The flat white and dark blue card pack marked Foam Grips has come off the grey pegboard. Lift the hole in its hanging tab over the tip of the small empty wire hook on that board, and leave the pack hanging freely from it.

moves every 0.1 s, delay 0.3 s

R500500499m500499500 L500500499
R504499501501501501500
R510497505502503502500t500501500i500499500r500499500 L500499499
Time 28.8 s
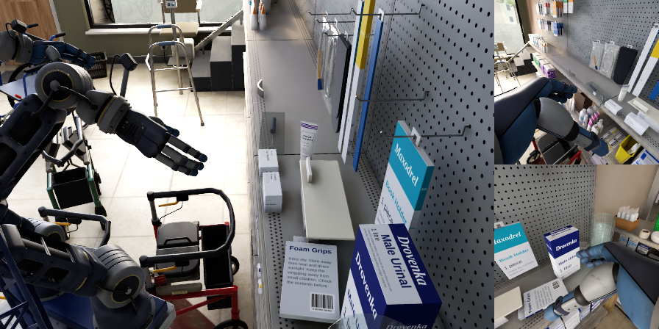C535 R471602401563564545555504417081t513490603i518589604m503590605r489590602e378633374 L395602489578561487482502402081t513510603i518411604m503411605r489410602e340624405

R520496511504506504500t500504501i500498501m500499500r500498500
R530494517506508506500t500513503i500492502m500494500r500496500
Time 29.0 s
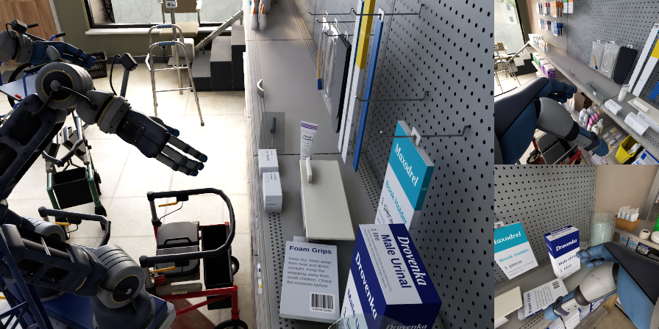C535 R471602401563564545555504417081t513490603i518589604m503589605r489590602e378633374 L395602489578561487482502402081t513510603i518411604m503411605r489410602e340624405

R538493522508510508500t500502501i500498501m500497500
R543492525510512508500i500499500m500499500r500499500
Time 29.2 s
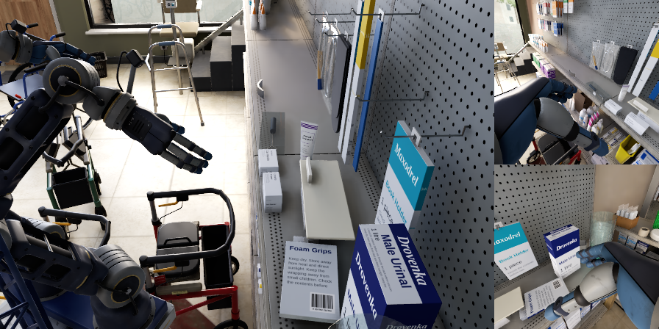C535 R474602403563564544553507415081t513490603i518588605m503589605r489589602e379631376 L395602489578561487482502402081t513510603i518411604m503411605r489410602e340624405

R543495524510513508500t500499500i500501500m500500501r500498500
R540499522510514508500t500509501i500495501m500498500r500495500
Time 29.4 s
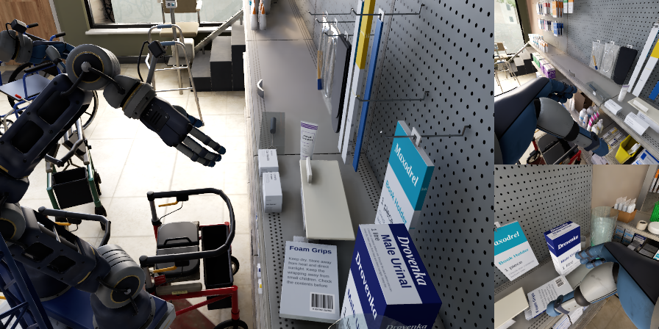C535 R482600407562566543546514412076t513497605i518584606m503586605r490587602e385626382 L395602489578561487482502402081t513510603i518411604m503411605r489410602e340624405

R536504519510514506500t500502500i500499500m500499500
R533509517511514505500t500511502i500493501m500496500r500496500
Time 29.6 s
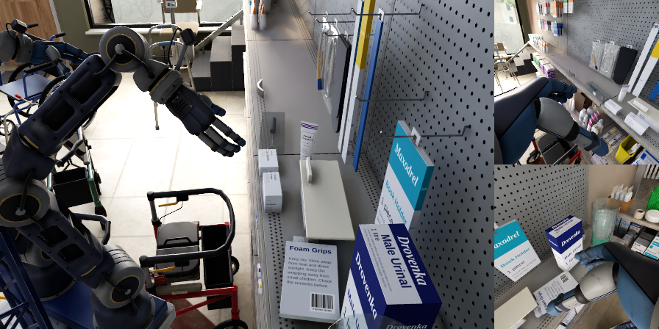C535 R491599413562567542536524410078t513494605i518585606m503586605r490586602e394620392 L395602489578561487482502402081t513510603i518411604m503411605r489410602e340624405

R528513514511514504500t500499499i500498499m500496500r500497500
R524519511511514503500m500496500r500496500
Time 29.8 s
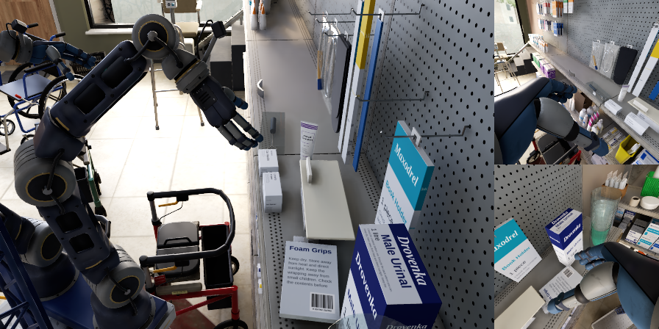C535 R500599418562567540525532409071t513499606i518582606m503584606r490583602e404616401 L395602489578561487482502402081t513510603i518411604m503411605r489410602e340624405

R520525507512514502500t500496498i500499499m500496500r500496500
R516530504512514501500t500500499i500497500m500495500r500496500
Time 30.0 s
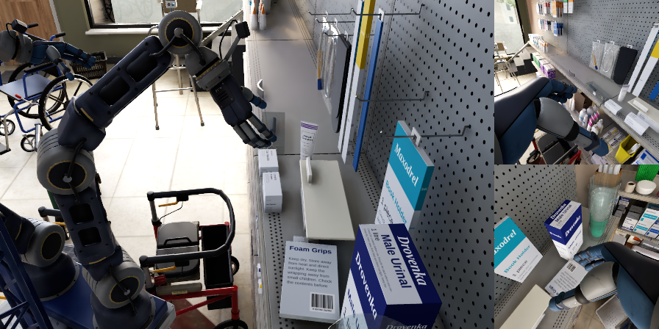C535 R507602422564566539513541410067t513502606i518580606m503583606r490581602e412615408 L395602489578561487482502402081t513510603i518411604m503411605r489410602e340624405

R511535501512514500500t500502500i500496500r500495500
R507540499512514499500t500505500i500496500m500495500r500495500
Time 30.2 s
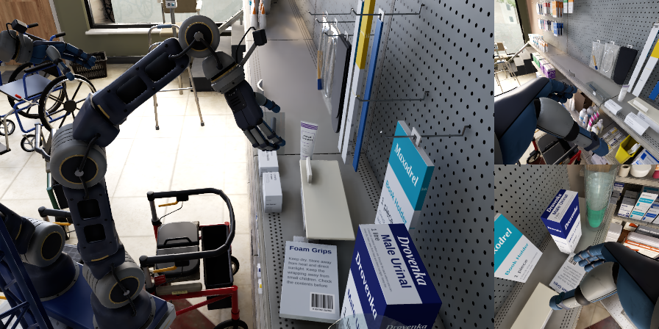C535 R512607424566564538503548413066t513501605i518579606m503580606r490578602e416615412 L395602489578561487482502402081t513510603i518411604m503411605r489410602e340624405

R503544496513513498500i500496500m500495500r500495500
R499547494513513498500t500504500i500496500m500495500r500496500
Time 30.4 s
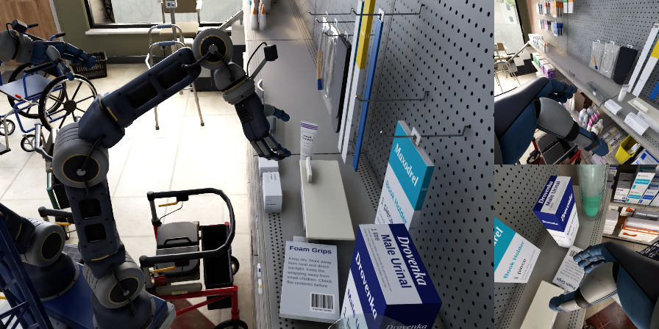C535 R516614425570562536493556418064t513500605i518577606m503577606r490576602e417615412 L395602489578561487482502402081t513510603i518411604m503411605r489410602e340624405

R496549492513513497500t500504500i500496500m500495500r500495500
R494551491513513496500t500504500i500496500m500495500r500495500
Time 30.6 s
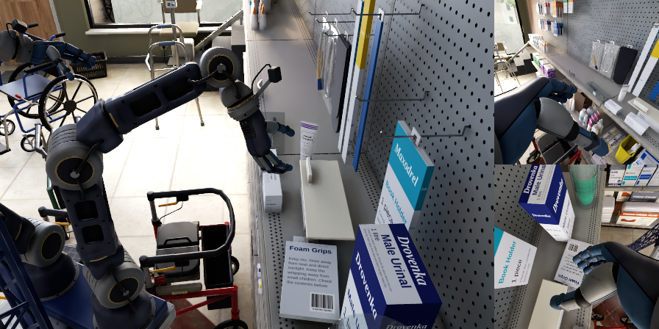C535 R518623425574558534485564424059t513503605i518575605m503575606r490573602e415615411 L395602489578561487482502402081t513510603i518411604m503411605r489410602e340624405

R491551491513512497500t500509500i500496500m500495500r500495500e481504484
R489551492514512497500t500504500i500495500m500495500r500495500e482504487
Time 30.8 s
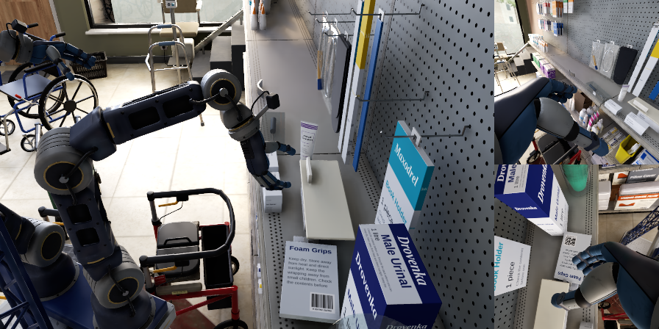C535 R517634424579553532479571433054t513505605i518572605m503572606r490570602e411615408 L395602489578561487482502402081t513510603i518411604m503411605r489410602e340624405

R489547493513511497500t500509500i500495500m500494500r500495500e482503498
R490542494512511497500t500504500i500495500m500495500r500497500e484501513
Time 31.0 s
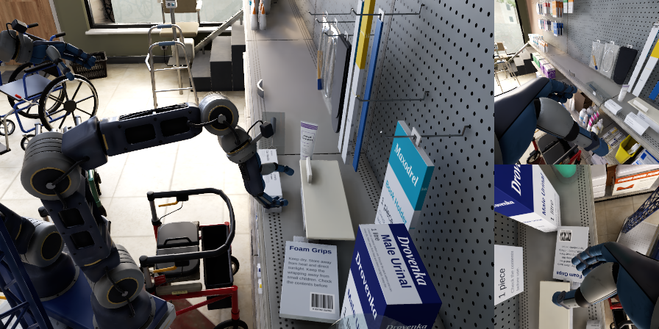C535 R516645422583547529476578443049t513508605i518570605m504568606r490567602e407616405 L395602489578561487482502402081t513510603i518411604m503411605r489410602e340624405

R491538497512511498500t500504500i500495500m500495500r500497500e487499523
R491536499512511499500i500499500m500499500e491499527
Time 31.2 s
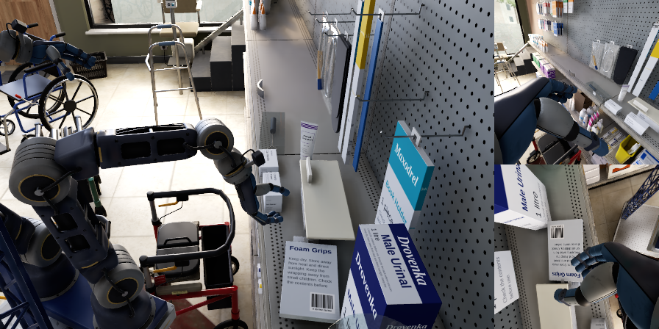C535 R514656420587542526473585454042t513512605i518567605m504565606r490564602e403617401 L395602489578561487482502402081t513510603i518411604m503411605r489410602e340624405

R492534502513512499500t500510498i500494499m500497499r500498500e495500527
R494531505513513500500t500502500i500498500m500499500e500500527
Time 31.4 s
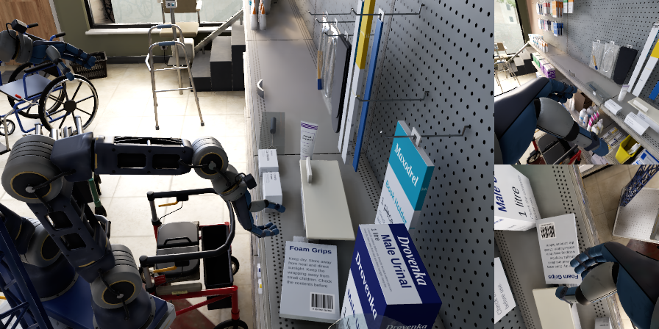C535 R512665419590538522471589464035t513515605i518564606m504562606r490562602e399617404 L395602489578561487482502402081t513510603i518411604m503411605r489410602e340624405

R496528507512512501500t501511498i500493499m500496499e505499525
R498530505509509501500t500498500i500500501m499500500e510498518
